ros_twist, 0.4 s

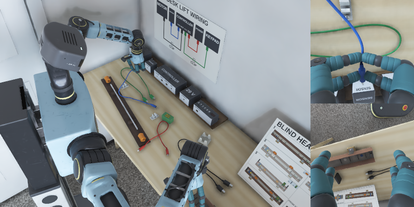R 353 -320 193, 0 0 -100, 0 100 0, 112, tips 19 -66 131, 19 66 131, -19 66 131, -19 -66 131. L 447 508 57, -6 9 -99, -19 98 10, 0, tips 19 6 108, 19 -6 109, -19 -10 107, -19 11 107. Base. Camera 64 -739 1142, 26 64 -72, 93 -37 0

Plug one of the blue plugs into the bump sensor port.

right_twist: {linear: {x: 0.000, y: 0.000, z: 0.000}, angular: {x: 0.00, y: 0.00, z: 0.00}}
right_gripper: {position: 0.112}
right_thumb: {thumb_x: 0.000, thumb_y: 0.000, thumb_z: 0.000}
right_index: {index_x: 0.000, index_y: 0.000, index_z: 0.000}
right_middle: {middle_x: 0.000, middle_y: 0.000, middle_z: 0.000}
right_ring: {ring_x: 0.000, ring_y: 0.000, ring_z: 0.000}
left_twist: {linear: {x: 0.015, y: 0.005, z: -0.040}, angular: {x: 0.00, y: 0.00, z: 0.00}}
left_gripper: {position: 0.000}
left_thumb: {thumb_x: 0.000, thumb_y: 0.000, thumb_z: 0.000}
left_index: {index_x: 0.000, index_y: 0.000, index_z: 0.000}
left_middle: {middle_x: 0.000, middle_y: 0.000, middle_z: 0.000}
left_ring: {ring_x: 0.000, ring_y: 0.000, ring_z: 0.000}
cmd_vel: {linear: {x: 0.000, y: 0.000}, angular: {z: 0.000}}
